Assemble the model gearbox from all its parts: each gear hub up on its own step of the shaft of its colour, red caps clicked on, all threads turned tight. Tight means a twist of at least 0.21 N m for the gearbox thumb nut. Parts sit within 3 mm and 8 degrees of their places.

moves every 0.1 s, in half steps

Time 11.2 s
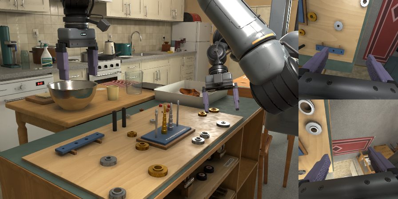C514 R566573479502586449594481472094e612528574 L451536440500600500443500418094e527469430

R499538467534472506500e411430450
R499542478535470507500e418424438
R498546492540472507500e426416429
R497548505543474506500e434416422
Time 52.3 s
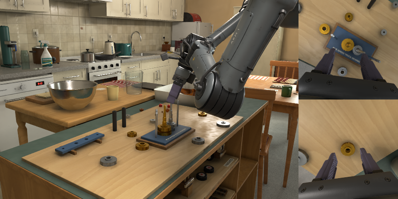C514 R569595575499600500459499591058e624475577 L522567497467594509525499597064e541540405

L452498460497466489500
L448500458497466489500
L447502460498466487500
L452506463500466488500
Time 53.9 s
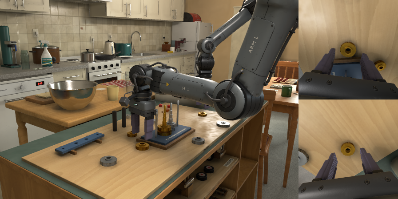C514 R569595575499600500459499591058e624475577 L495595476500600499437500578064e554543410

L498502499
hold
hold
L500506500
L502516501
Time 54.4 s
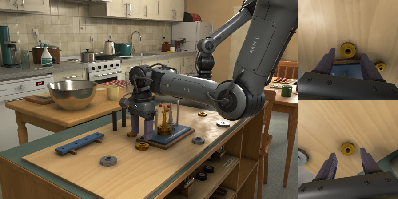C514 R569595575499600500459499591058e624475577 L495596476500600500437500577064e555544410

L502528501
L502536501
L501536503
L501532503
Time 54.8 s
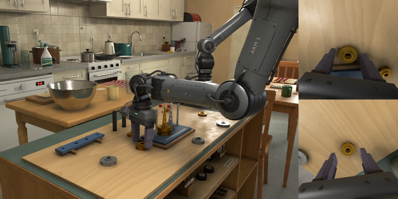C514 R569595575499600500459499591058e624475577 L495604477500600500437500578064e557544411

L500520500
L500510500
L500504500
hold
L500500500500500500470
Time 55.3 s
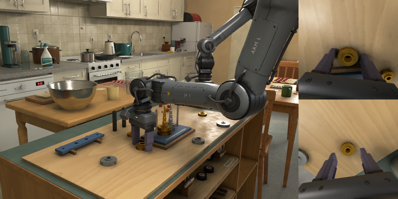C514 R569595575499600500459499591058e624475577 L495606477500600500437500577064e557544412

hold
L500502500
hold
hold
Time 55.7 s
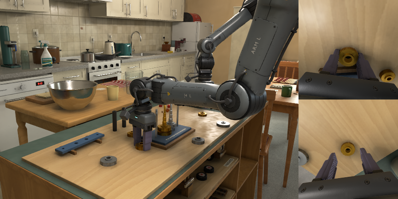C514 R569595575499600500459499591058e624475577 L495606477500600500437500577044e557544412

hold
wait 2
L500490500
L500476500
L501452503
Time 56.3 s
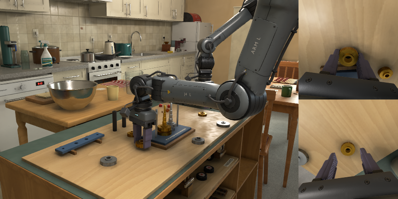C514 R569595575499600500459499591058e624475577 L495603477500600500437500577044e557544412

L502428504
L507410508
L510402511e465494493
L513402514498498499500
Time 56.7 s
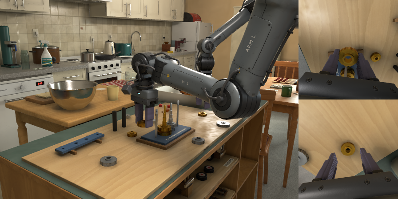C514 R569595575499600500459499591058e624475577 L497583479500600500437499577044e552543409

L518408520
L530426532
L541450545
L555476560
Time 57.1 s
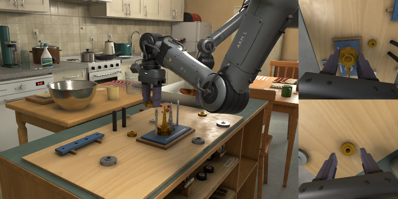C514 R569595575499600500459499591058e624475577 L503569485500600500436500577044e546541412

L565494571
L566502573500498500500
L558502567
L543502549
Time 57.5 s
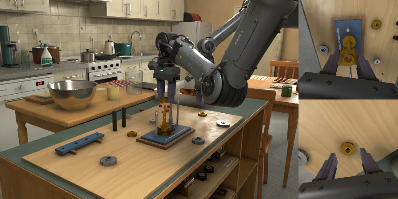C514 R569595575499600500459499591058e624475577 L517569500500600499435501576044e549539421

L528500531503500499500
L515500514
hold
L498500499
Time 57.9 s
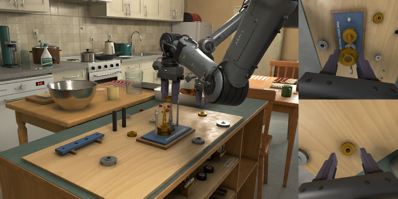C514 R569595575499600500459499591058e624475577 L521569504500600500435500576044e550539424

hold
hold
hold
L495500497
L489502491
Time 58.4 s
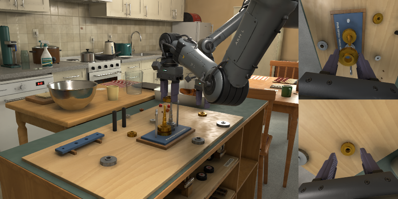C514 R569595575499600500459499591058e624475577 L520569504500600500435500576044e550539423

L481510484
L481520482
L483538485
L489556491
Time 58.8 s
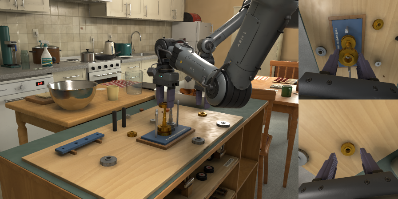C514 R569595575499600500459499591058e624475577 L517574501500600500435500576044e551540421

R500506500 L497564498
R500516500 L500560500
R501528498 L500548500
R503536499 L500536500
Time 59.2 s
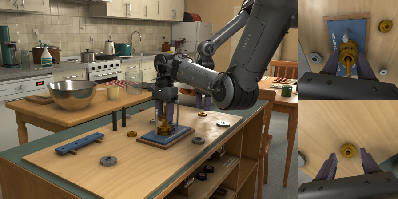C514 R569599575499600500459499591058e623477576 L516587500500600500435500576044e555541420

R500536500 L500526500
R500530500 L500520500
R500520500 L500514500
R500512500 L500510500
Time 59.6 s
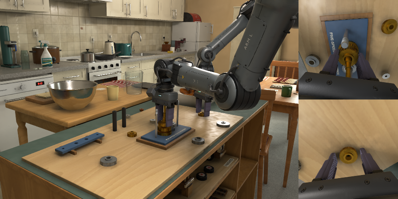C514 R569606575499600500459499591058e621482575 L516593500500600500435500576044e557541421

hold
hold
R500500500500500500470 L500502500500500500510
hold
hold
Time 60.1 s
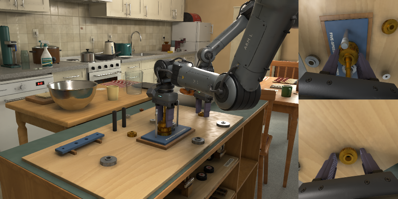C514 R569606575499600500459499591058e621482575 L516593500500600500435500576049e557541421

hold
hold
hold
hold
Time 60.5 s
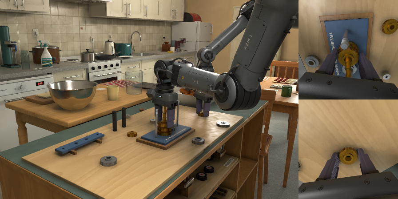C514 R569606575499600500459499591042e621482575 L516593500500600500435500576054e557541421

hold
hold
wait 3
R500492500 L498486499
R498480499 L498468499
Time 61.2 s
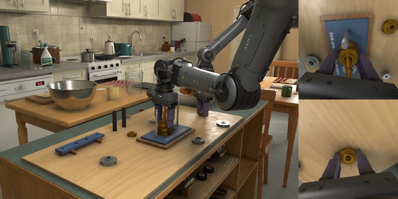C514 R569606575499600500459499591040e621482575 L516593500500600500435500576054e557541420

R491462492 L499444502
R483448478500498500500 L500426500500500500514e469494501
R473444459501494498500 L492426490500494500500
R462446443499492497500 L482442480500488500500
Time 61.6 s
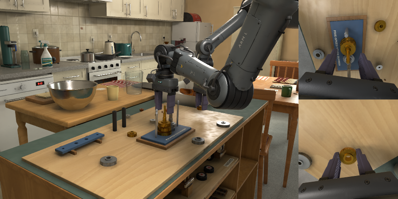C514 R566595570499600501457499590040e621476576 L515578500500600501434499575054e551540420

R453450431498492499500 L468474463498480499500
R452452428500492500500 L453502449498472499500
R451452425500492500500 L447520439500468500500
R450452427500492500500 L444528437500466500500
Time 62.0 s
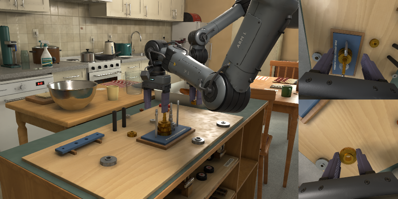C514 R556586557500600501452499588040e612472574 L508575491500600500423500563068e548541414

R450452427500492500500e448478479 L442530436500464500500
R452452428500492500500e443476474 L442528436500464500500e494504471
R450454427500490500500 L442530436499464502500
R451458425498490499500 L442530436500464500500
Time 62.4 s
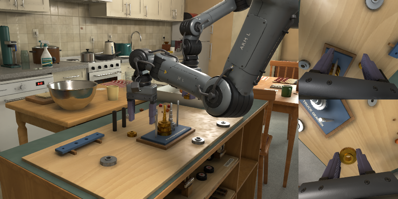C514 R544574538499600501446499584040e600468568 L493583475500600500407500536068e547542407

R449464424498492499500 L442526436500464500500
R448476423500492500500 L442528436499466502500
R445488419500492500500 L443528434499466502500
R445498419500492500500 L445528435500464500500
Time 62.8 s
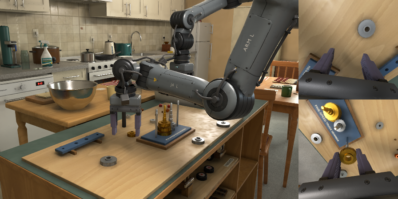C514 R534568523500600500441500581040e586467558 L482588463500600500401500514068e547543405

R448502423500492500500 L445528440500466500500
R454502429500492500500 L451524446500470500500
R466502448 L463518460500478500500
R477502468499496502500 L477512475499486502500
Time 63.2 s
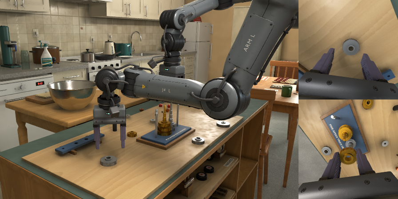C514 R523569507500600500437500577040e575469546 L470594450500600501401500489068e545542406

R489500487 L492506490499492502500
hold
hold
L500500500
hold
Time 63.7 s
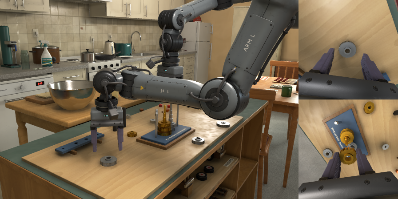C514 R521569504499600500436500576040e574469544 L468595447500600500401500484068e545542406

R495500497
R489500491
R483504485
R481510484
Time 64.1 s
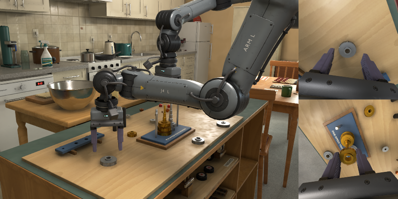C514 R518570502500600500436500577040e572470542 L468595447500600500401500484068e545542406

R486522487
R492534493
R497546498502500501500
R498552499
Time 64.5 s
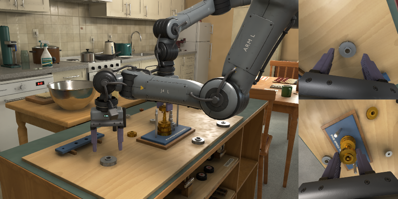C514 R516579501500600500436499577040e570474538 L468595447500600500401500484068e545542406

R500546500
R500536500
R499528502
R500522500
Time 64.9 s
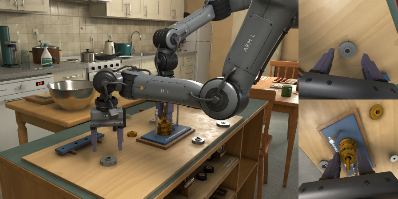C514 R516586500499600500436499577040e570480535 L468595447500600500401500484068e545542406

R499516502
R499510502500500500510
R499504502500500500509
R499502502
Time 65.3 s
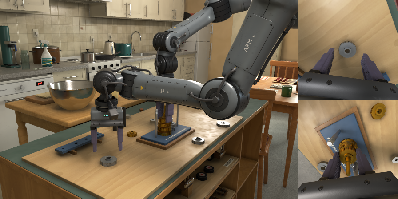C514 R516588500500600500436499576040e570481534 L468595447500600500401500484068e545542406

hold
hold
hold
hold
hold
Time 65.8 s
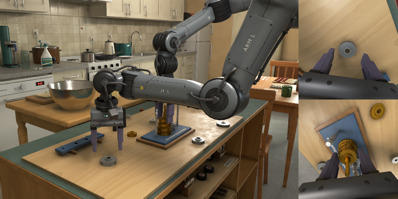C514 R516589501499600500436499577049e570481534 L468595447500600500401500484068e545542406

R500484500
R501466498
R503444499
R511428497500500500514
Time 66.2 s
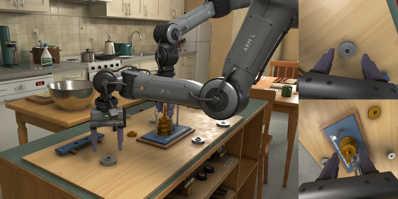C514 R517579500499600500436499577049e570477537 L468595447500600500401500484068e545542406

R531436490
R554456483e516468532
R572488480499502497500
R580518477
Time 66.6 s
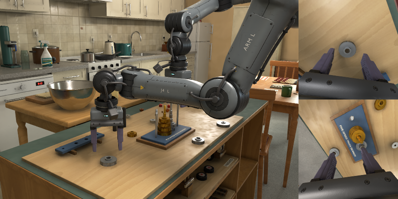C514 R529572497500600500436499577063e574471544 L468595447500600500401500484068e545541406

R576552477 L500500500
R565572480
R557580482500502500500
R550576485
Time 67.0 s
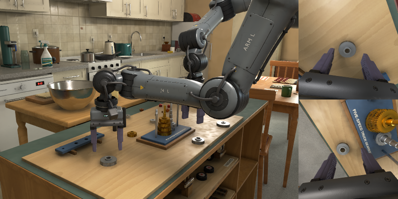C514 R544588492500600500437500578063e577481546 L468595447500600500401500484068e545541406

R538560490
R522538494
R508516498
R503504499
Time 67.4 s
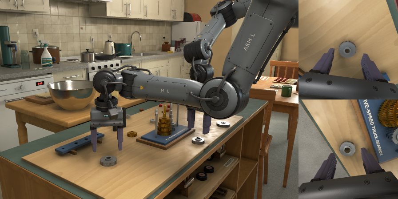C514 R548595491500600500437500578063e579487545 L468595447500600500401500484068e545541406

hold
hold
R500508500
R500516500
R501528498
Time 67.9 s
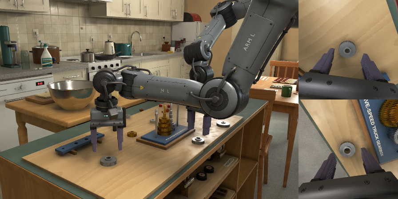C514 R548596491500600500437500578063e579488545 L468595448500600500401500484068e545541406

R501536498
R501536498
R500530500
R500522500
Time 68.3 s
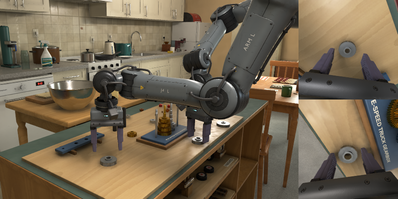C514 R548604491500600500437500578063e579493543 L468595447500600500401500484068e545541406

R500512500
hold
R500502500
R500500500500500500470
R500500500
hold
